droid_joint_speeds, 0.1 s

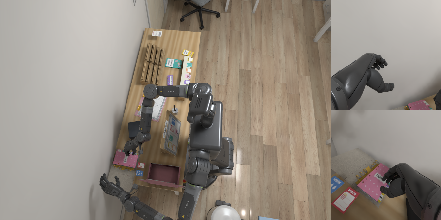R joints 82 5 -117 88 30 -49 115, 475 123 84, 3 30 -95, 99 15 7, 16, tips 15 32 124, 21 63 126, 4 62 125, -12 63 121, -28 65 109. L joints 33 74 -48 99 19 11 85, 533 315 271, 49 -65 -58, -78 -3 -63, 60, tips 15 -9 124, 21 -84 125, 4 -84 125, -12 -85 122, -28 -87 109. Torso joints 376. Base. Camera 88 453 1705, 10 -39 -91, -99 -12 -6

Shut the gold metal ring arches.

[-0.26, 0.14, 0.19, 0.01, -0.42, 0.18, -0.66, 0.83, 0.000, 0.000, 0.000, 0.000, 0.000, 0.000, 0.000, 0.000, 0.000, 0.000, 0.000, 0.000, 0.000, 0.000, 0.000, 0.43, -0.33, -0.58, -0.51, -0.68, 0.58, 0.04, 0.38, 0.000, 0.000, 0.000, 0.000, 0.000, 0.000, 0.000, 0.000, 0.000, 0.000, 0.000, 0.000, 0.000, 0.000, 0.000, 0.009, 0.000, 0.000, 0.00]
